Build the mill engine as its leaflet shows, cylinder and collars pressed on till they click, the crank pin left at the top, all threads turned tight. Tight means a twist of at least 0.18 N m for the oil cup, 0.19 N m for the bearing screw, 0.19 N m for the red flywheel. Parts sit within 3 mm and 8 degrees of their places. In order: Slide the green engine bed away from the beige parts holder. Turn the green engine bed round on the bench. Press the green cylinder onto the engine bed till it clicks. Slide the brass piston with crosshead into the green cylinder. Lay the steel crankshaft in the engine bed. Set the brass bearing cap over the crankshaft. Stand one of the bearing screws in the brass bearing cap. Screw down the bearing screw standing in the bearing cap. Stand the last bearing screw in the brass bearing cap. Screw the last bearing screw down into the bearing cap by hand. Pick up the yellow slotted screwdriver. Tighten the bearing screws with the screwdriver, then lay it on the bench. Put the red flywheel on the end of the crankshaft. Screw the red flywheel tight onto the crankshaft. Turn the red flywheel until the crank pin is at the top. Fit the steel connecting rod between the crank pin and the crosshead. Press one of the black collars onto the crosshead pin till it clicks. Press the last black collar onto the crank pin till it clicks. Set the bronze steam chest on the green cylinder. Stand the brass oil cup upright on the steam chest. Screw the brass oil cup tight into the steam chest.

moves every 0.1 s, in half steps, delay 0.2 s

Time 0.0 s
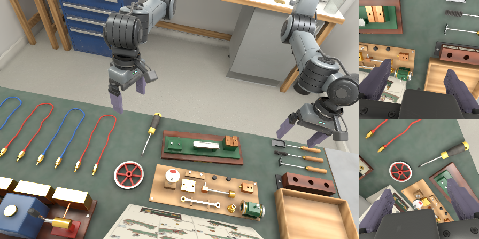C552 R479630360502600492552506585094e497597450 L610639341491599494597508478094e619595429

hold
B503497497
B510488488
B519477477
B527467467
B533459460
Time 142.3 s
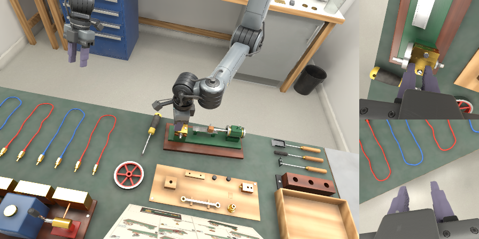C552 R421648417484591461408500539040e455602521 L520674371500600501506501400016e575607424

hold
L500500498500492500500
L500500498500452500500
L500500500500410500500e494506545
L500500502500392500500
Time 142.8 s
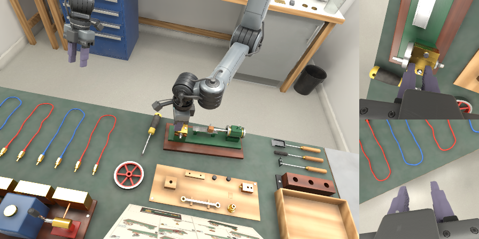C552 R421648417484591461408500539040e455602521 L520674370500600501509501400016e574607424

L500500502500390500500
L502500500498390500500
L500500500498390500500
L500502500500390500500
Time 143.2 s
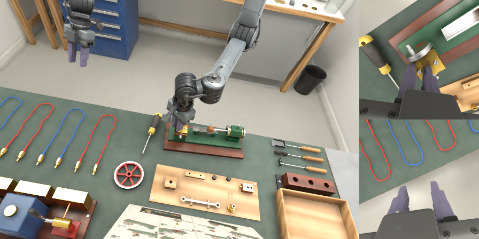C552 R421648417484591461408500539040e455602521 L520674370499600501574501433016e573608433

L500500500500390500500
L500500502500388498500
L500502500500390500500
L500500500500390500500
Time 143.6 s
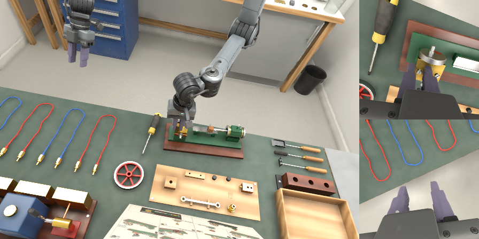C552 R421648417484591461408500539040e455602521 L520674370499600500599501512016e575608439

L500500500500390500500
L500500498500390500500
L500500500500390500500
L500500500500388498500
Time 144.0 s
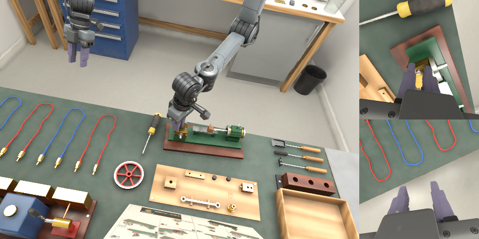C552 R421648417484591461408500539040e455602521 L520674370500600500557500582016e575608441

L500500500500388498500
L500500500500390500500
L500500500500390500500
L500500500500390500500
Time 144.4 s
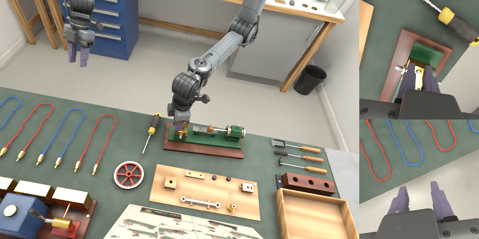C552 R421648417484591461408500539040e455602521 L520674370500600500476500597016e575608441

L500500500500390500500e481500488
L500500500500390498500
L500500500500390498500
L502500500500390500500
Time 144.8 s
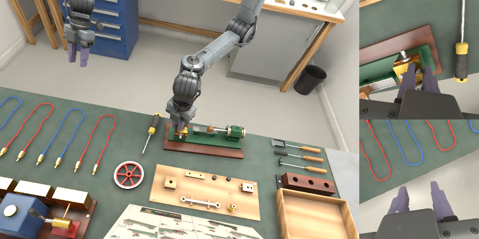C552 R421648417484591461408500539040e455602521 L520674370500600500411500546016e572608440

L500500500500390500500
L500500500500390500500
L500500500500390500500e471496493
L500500500500388498500e484498494
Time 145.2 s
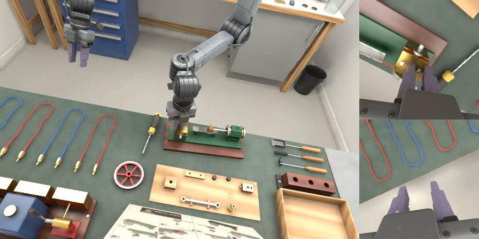C552 R421648417484591461408500539040e455602521 L520674370500600500407500464016e567608438

L500500500500390498500e495498497
L500500500500390500500e498500500
L500502500500390500500e500500502
L500500500500390500500e499500502
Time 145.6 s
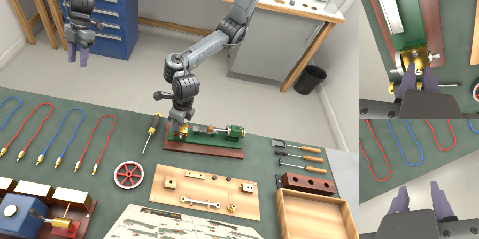C552 R421648417484591461408500539040e455601521 L520674370500600500465500406016e562607437

L500500500500390500484e499500504
L500500500500388500500e499500502
L500500500500396500500e500500502
L500500500500436500500
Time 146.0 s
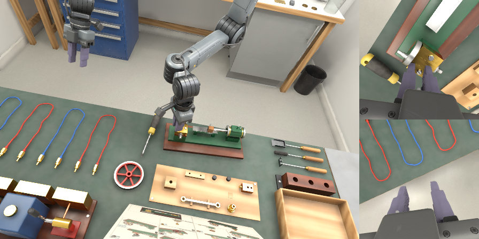C552 R421648417484591461408500539040e455601521 L520674370500600500546501411016e562607437

L500500502500478500500
hold
L500500502500508500500
L500500502500548500500
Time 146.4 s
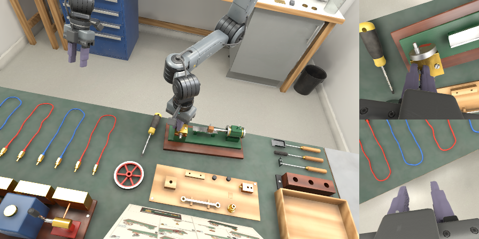C552 R421648417484591461408500539040e455601521 L520674370500600500583500445008e562607438

L500500502500590500500
L500500502500608500500
L500500502502612500500
L500500502502614500500
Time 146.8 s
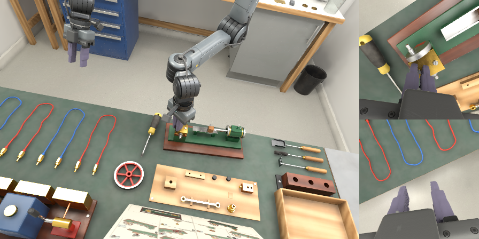C552 R421648417484591461408500539040e455601521 L520674370500600500560500420008e565608439

L500500502500614500500
L500500502500614500500
L500500502500614500500
L500500500500614500500
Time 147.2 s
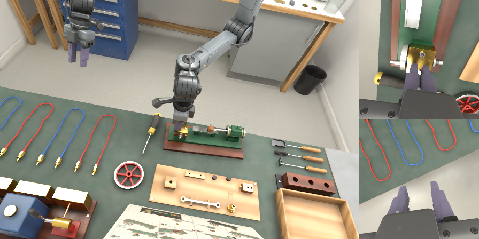C552 R421648417484591461408500539040e455601521 L520674370500600500480500402008e571608440

L500500500502612500500
L500500500500612500500
L500500500500612500500
L500500500500612498500
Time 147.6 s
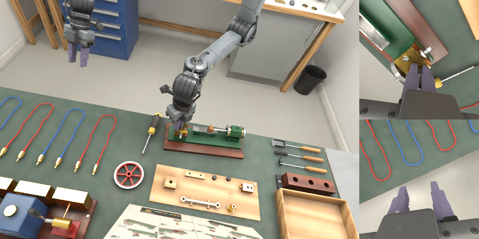C552 R421648417484591461408500539040e455601521 L520674370500600500413500450008e574608442

L500500500500610498500
L500500500500610500500
L500500500500612500500
L500500500500612498500
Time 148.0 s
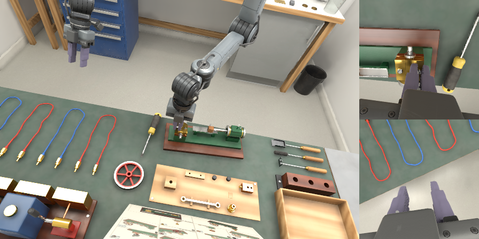C552 R421648417484591461408500539040e455601521 L520674370500600500405500532008e575608441

L498500500500610500500
L498500500500610500500
L498500500498610500500
L498500500498610500500
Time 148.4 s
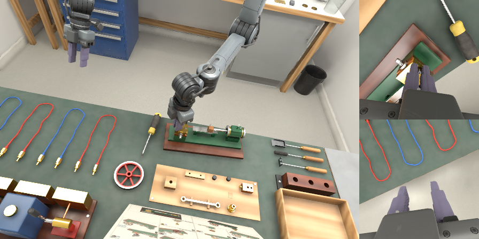C552 R421648417484591461408500539040e455601521 L521674370500600500462500592008e575608439

L498500500500612500500
L498500500500612500500
L498500500498610500500
L498500500498610500500
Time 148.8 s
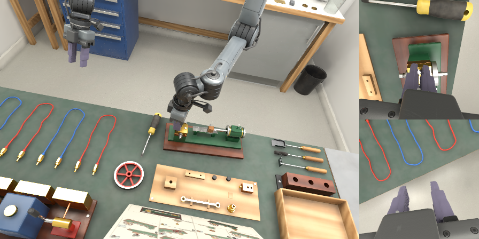C552 R421648417484591461408500539040e455601521 L521674370500600500544500590008e574608434

L498500500500610500500e504498481
L500500500500612500500e500500498
L498500500500612502500e500502502
L500500500500612502500e499502502
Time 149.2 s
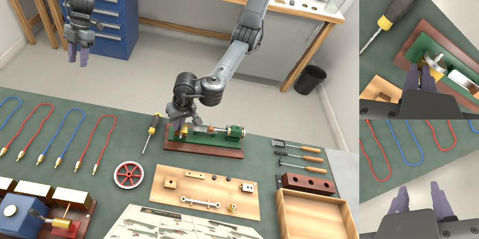C552 R421648417484591461408500539040e455601521 L520674370500600500596500528008e575607428

L498500500500610500500e498500500
L498500500500612500500e498500500
L498500500500612502500e499500496
L498500500500612502500e501498487
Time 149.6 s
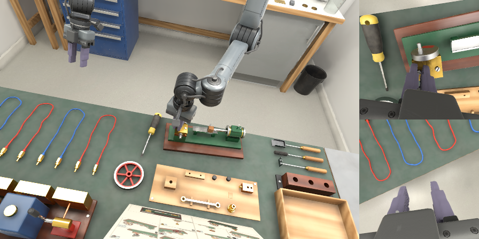C552 R421648417484591461408500539040e455602521 L521674370500600500585500447008e574608428

L498500500500606500500e503496477
L499500502500566500500
hold
hold
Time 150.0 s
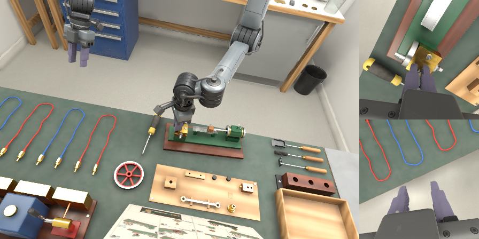C552 R421648417484591461408500539040e455602521 L520674370500600500518500402008e575607425

L500500502502500500510
L500500502502500500507
hold
hold
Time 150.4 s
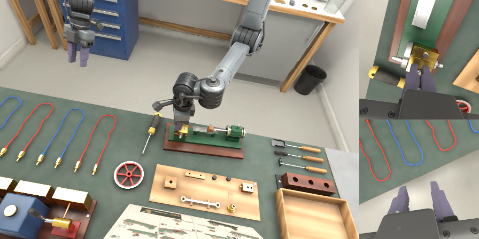C552 R421648417484591461408500539040e455602521 L520674370500600501508501400008e575607424

L500500500500498500500
hold
hold
hold
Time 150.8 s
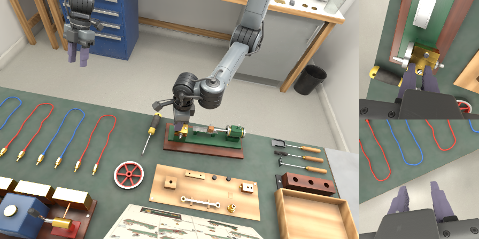C552 R421648417484591461408500539040e455602521 L520674370500600501508501400015e574607424

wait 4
L498492500500500500540
L498484499498496500500e475504525
L498474499498482500500e462506548
L500468502500464500500e455504560
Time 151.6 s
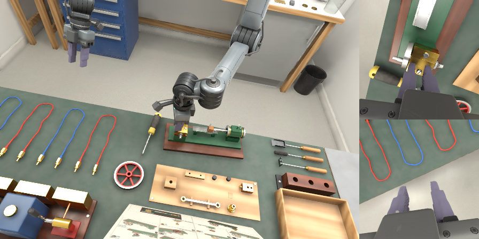C552 R421648417484591461408500539040e455602521 L520673370500600501508501400015e573607425

L500462502500442500500e458500557
L502460500500424498500
L502458500500418498500
L500456500500416500500
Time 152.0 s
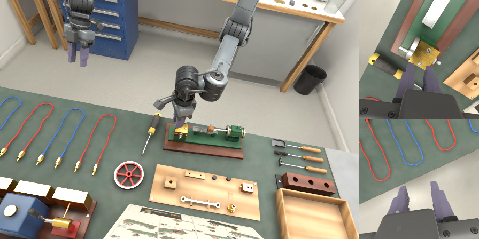C552 R421648417484591461408500539040e455601521 L520668370499600500528500404019e564608437

L500460500500418500500
L500466500500424498500
L500476500500442498500
L500486498500462500500
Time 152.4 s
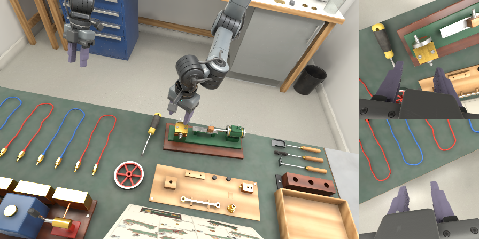C552 R421648417484591461408500539040e455601521 L520657370499600500584501445055e558607444

L500496498500482500500
hold
L500500500
hold
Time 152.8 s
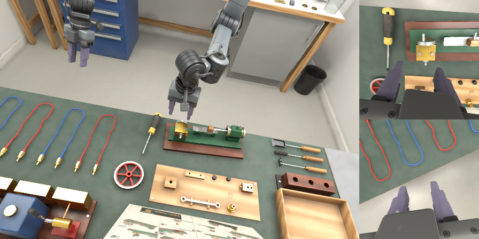C552 R421648417484591461408500539040e455601521 L520654370500600500597500474055e558607445

hold
Le515504501
Le525504500
Le525504500
hold
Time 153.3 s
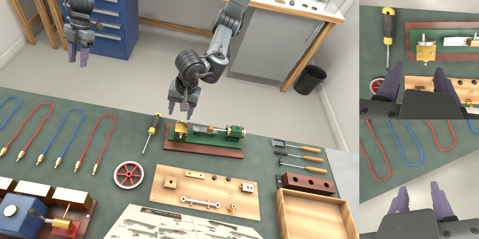C552 R421648417484591461408500539040e455602521 L520654370500600500597500474055e559607445

hold
hold
B499499500
B495495503
B489488507
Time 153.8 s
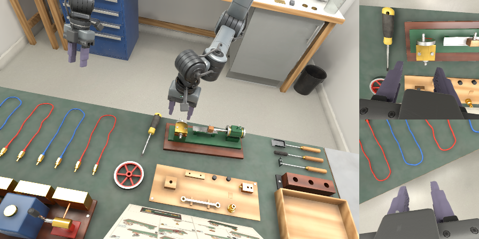C552 R421648417484591461408500539040e455602521 L520654370500600500597500474055e563608445

B481479511
B474471514
B468465518
B463459521
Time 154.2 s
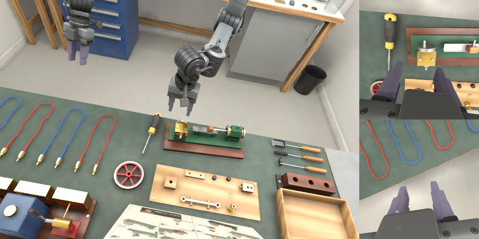C552 R420648421485591461407500537040e451602526 L520654376500600500597500476055e560607452

B459455523
B457452524
B457451525
B457452525
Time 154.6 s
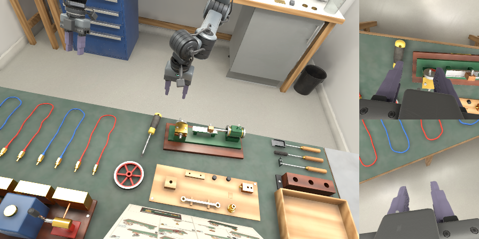C552 R413648436487591460405500532040e438602543 L515654398500600500598500482055e551607476

B459454523
B462457521
B466462519
B471469517
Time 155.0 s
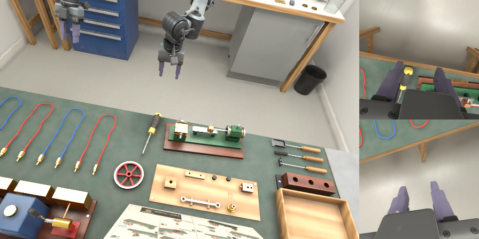C552 R403648454490591459403500524040e420602562 L508654423500600500599500489055e538607504

B478476513
B485484509
B493492504
hold
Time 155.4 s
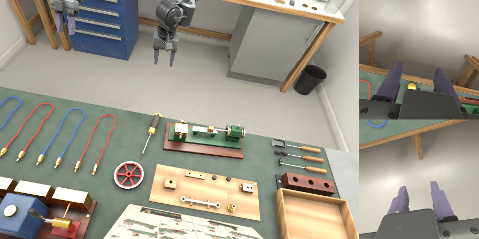C552 R396648466492591459402500519040e408602574 L503654440500600500600500494055e528608522

hold
hold
hold
hold
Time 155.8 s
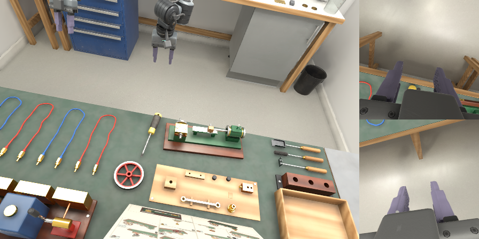C552 R395648467492591458402500518040e406602576 L502654442500600500600500495055e527608525

L499490496498486500500
L500482490495470503500
L499474478491448504500
L498472467487428507500
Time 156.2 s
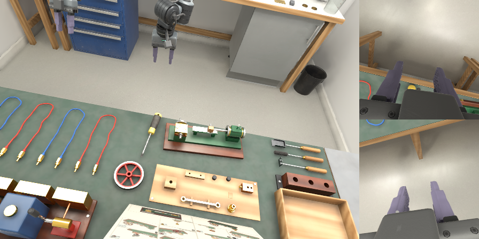C552 R395648467492591459402500519040e406602576 L502653442500600500600500499055e527608525

L497480453486416512500
L497494445487412513500
L497506437488412517500
L496514433486412520500
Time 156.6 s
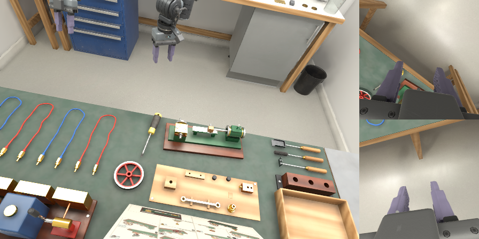C552 R395648467492591459402500518040e406602576 L501648435497599490588508547055e531608523

L496522431487412524500
L495528429490414525500
L495534427491416529500
L494538425491416531500
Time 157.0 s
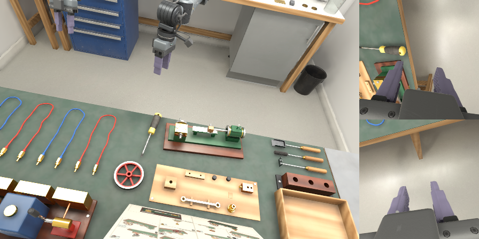C552 R395648467492591459402500519040e406602576 L501650422494598479545522587055e538608516

L495544427492416533500e456496478
L495548427492418535500e438492480
L491554430493418539500
L492558434494418543500
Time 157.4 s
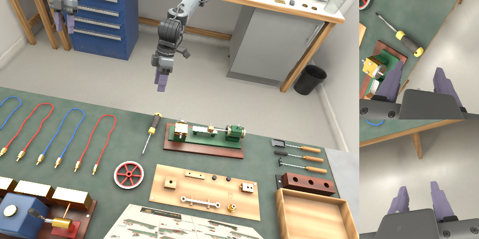C552 R395648467492591459402500518040e406602576 L500659404490593465470530590055e534607509

L492562440494422543500e450482465
L492560450495432540500e486486460
L495546464495448532500e498490467
L493532479497466523500e493492479
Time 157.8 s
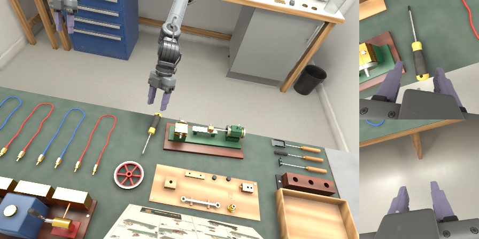C552 R395648467492591459402500519040e406602576 L499672389487587453416515553055e520604502

L492518494499484513500
hold
hold
hold
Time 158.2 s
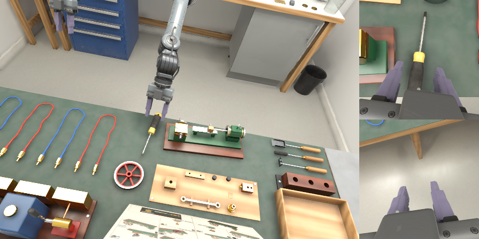C552 R395648467492591459402500519040e406602576 L498679383486584448404500527055e519602496

hold
R500502500
R500506500e500504500
Re502506500
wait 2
